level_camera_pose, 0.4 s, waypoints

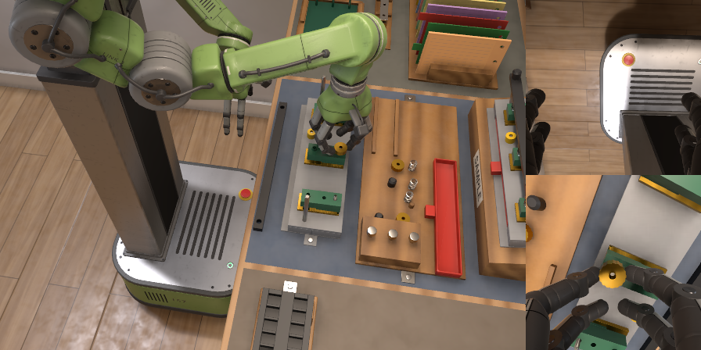R 139 799 623, 0 100 0, -96 0 -28, 20, tips 18 -18 146, 18 18 146, -18 12 145, -18 -13 144. L -74 1090 955, 0 100 0, -16 0 -99, 126, tips 18 74 147, 18 -74 147, -18 -74 147, -18 74 147. Base. Camera 1692, -1 83 56, 100 1 0
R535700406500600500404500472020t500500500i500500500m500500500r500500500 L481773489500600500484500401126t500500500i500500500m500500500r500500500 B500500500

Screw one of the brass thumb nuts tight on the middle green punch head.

R538700405500600500415499553004t500520492i500472488m500480491r500520491
